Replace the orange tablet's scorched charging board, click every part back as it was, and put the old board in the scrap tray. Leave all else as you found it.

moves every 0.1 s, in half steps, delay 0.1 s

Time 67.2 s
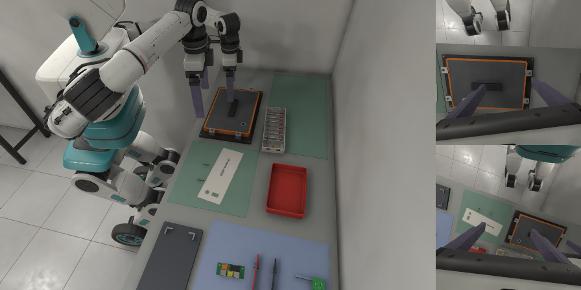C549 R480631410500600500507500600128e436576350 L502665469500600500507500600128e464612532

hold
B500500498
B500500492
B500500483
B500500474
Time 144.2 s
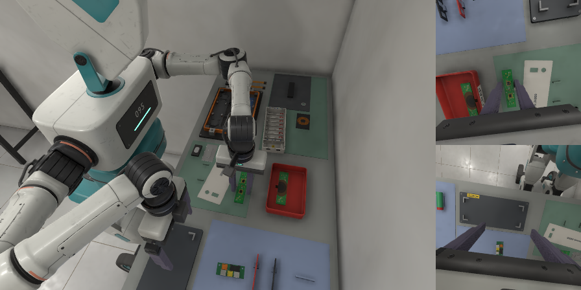C549 R466657312501600500525500597128e408597265 L507679358500600500403500525032e505614433

L500512500
hold
L500504500500500500468
hold
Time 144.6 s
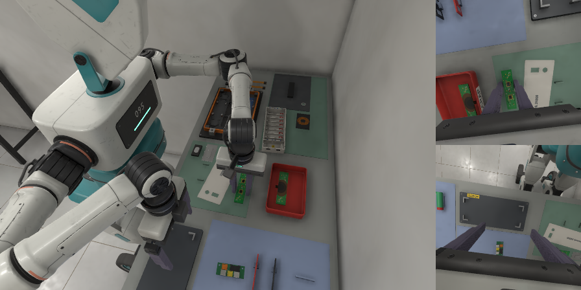C549 R466657312501600500525500597128e408597265 L507680358500600500403500526027e505615433

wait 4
L500498500
L500492500
L500476500
L499462502
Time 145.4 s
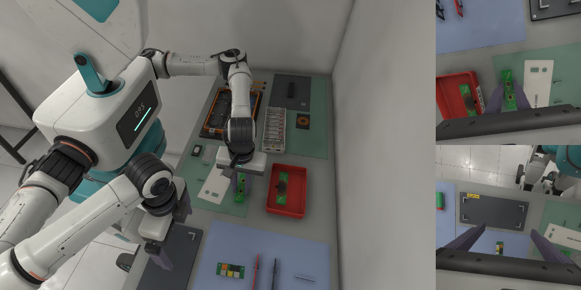C549 R466657312501600500525500597128e408597265 L507679358500600500403500526027e505615433

L497456519
L494454543
L485458573
L481468593
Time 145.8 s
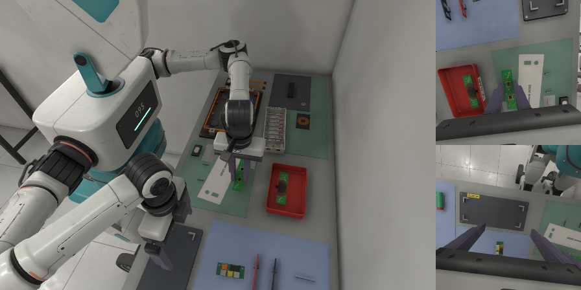C549 R466657312501600500525499597128e408597265 L505668367501600499403501526027e506609443

L479482604
L480490605
L478496606
L478498606
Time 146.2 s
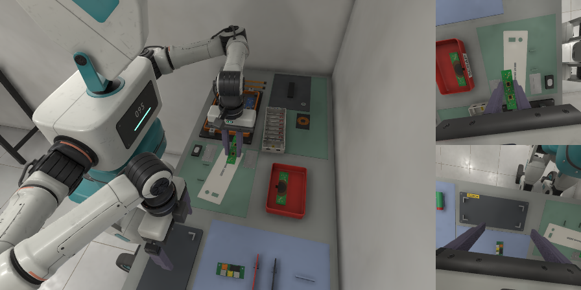C549 R466657312501600501525499597128e408597265 L501665387501600499403501526027e506609460

L480498605
L478500606
L477502604502498501500e459506603
L480504605
